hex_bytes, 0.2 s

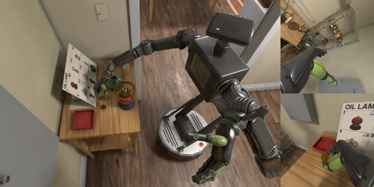R -283 1072 667, 16 75 -64, -97 0 -25, 11, tips 16 27 124, 16 62 125, 7 45 62, -11 43 56, -22 42 51. L 138 517 129, -98 -3 -20, -18 -38 91, 96, tips 15 12 123, 21 -106 124, 4 -106 125, -13 -107 122, -28 -104 102. Base. Camera 1195, -1 84 55, 100 2 0

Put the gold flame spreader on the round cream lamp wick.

9877216787FA810806FFF8008008008008008008008008008008008008008008007FF804803800800800000800800800800800800800800800800800800800800800800800800
